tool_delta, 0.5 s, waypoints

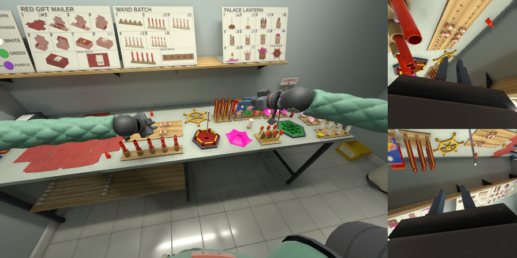R 238 312 549, -57 42 70, -78 0 -63, 36. L -219 457 544, 24 62 75, -46 -61 65, 21. Base. Camera 614, 0 67 75, 100 0 0

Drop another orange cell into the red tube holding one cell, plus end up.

R500501499500501500500 L476533587532518617500 B500500500
